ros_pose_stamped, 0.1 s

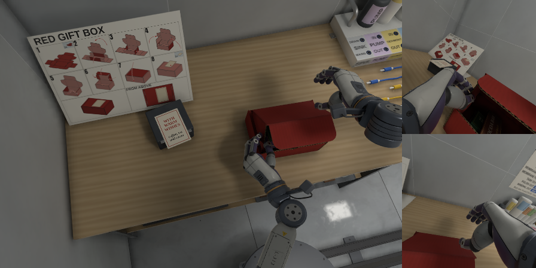R 562 -57 229, 35 21 -91, 91 -30 28, 51, tips 15 14 124, 21 80 126, 4 80 125, -12 80 121, -27 82 110. L 508 95 114, 86 -41 -31, -49 -83 -26, 0, tips 16 -39 124, 21 -56 126, 4 -52 124, -12 -48 121, -27 -51 110. Base. Camera 251 338 921, 36 -9 -93, -23 -97 0
right_pose: {position: {x: 0.5621, y: -0.0574, z: 0.2293}, orientation: {x: 0.780, y: 0.591, z: 0.206, w: 0.021}}
right_gripper: {position: 0.0515}
right_thumb: {thumb_x: 0.0150, thumb_y: 0.0137, thumb_z: 0.1244}
right_index: {index_x: 0.0212, index_y: 0.0803, index_z: 0.1258}
right_middle: {middle_x: 0.0039, middle_y: 0.0800, middle_z: 0.1252}
right_ring: {ring_x: -0.0124, ring_y: 0.0804, ring_z: 0.1213}
right_little: {little_x: -0.0270, little_y: 0.0820, little_z: 0.1096}
left_pose: {position: {x: 0.5081, y: 0.0946, z: 0.1141}, orientation: {x: 0.757, y: -0.285, z: 0.586, w: 0.049}}
left_gripper: {position: 0.0002}
left_thumb: {thumb_x: 0.0158, thumb_y: -0.0387, thumb_z: 0.1241}
left_index: {index_x: 0.0207, index_y: -0.0561, index_z: 0.1256}
left_middle: {middle_x: 0.0043, middle_y: -0.0516, middle_z: 0.1244}
left_ring: {ring_x: -0.0117, ring_y: -0.0481, ring_z: 0.1212}
left_little: {little_x: -0.0271, little_y: -0.0507, little_z: 0.1096}
base: {forward: 0.0000, left: 0.0000, turn_left: 0.000}

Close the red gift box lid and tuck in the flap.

right_pose: {position: {x: 0.5391, y: -0.0263, z: 0.2214}, orientation: {x: 0.758, y: 0.640, z: 0.122, w: 0.030}}
right_gripper: {position: 0.0513}
right_thumb: {thumb_x: 0.0151, thumb_y: 0.0139, thumb_z: 0.1244}
right_ring: {ring_x: -0.0124, ring_y: 0.0809, ring_z: 0.1213}
right_little: {little_x: -0.0271, little_y: 0.0821, little_z: 0.1096}
left_pose: {position: {x: 0.5084, y: 0.0938, z: 0.1125}, orientation: {x: 0.757, y: -0.289, z: 0.584, w: 0.051}}
left_gripper: {position: 0.0000}
left_thumb: {thumb_x: 0.0109, thumb_y: -0.0472, thumb_z: 0.1209}
left_index: {index_x: 0.0204, index_y: -0.0473, index_z: 0.1227}
left_middle: {middle_x: 0.0044, middle_y: -0.0505, middle_z: 0.1239}
left_little: {little_x: -0.0272, little_y: -0.0516, little_z: 0.1095}
